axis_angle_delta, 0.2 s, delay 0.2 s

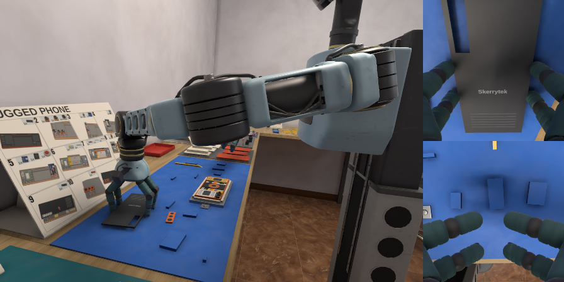R 362 -228 86, 26 -1 -97, -2 -100 0, 17, tips 19 -17 109, 19 17 109, -19 17 110, -19 -18 109. L 549 189 14, 0 0 -100, 99 11 0, 76, tips 19 45 131, 19 -47 131, -19 -47 131, -19 46 131. Base. Camera 238 708 326, 20 -96 -21, -97 -21 6

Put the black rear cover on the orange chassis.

right position: 0.1 0.0 0.0; rotation: -0.77 0.63 0.00 0.1; thumb: 0.0 0.0 0.0; index: 0.0 0.0 0.0; middle: 0.0 0.0 0.1; ring: 0.0 0.0 0.0
left position: 0.0 0.1 1.9; rotation: 0.93 -0.03 0.37 0.1; gripper: 6.1; thumb: 0.0 -0.9 0.0; index: 0.0 1.7 0.0; middle: 0.0 1.6 0.0; ring: 0.0 -1.5 0.0
base: 0.0 0.0 0.0
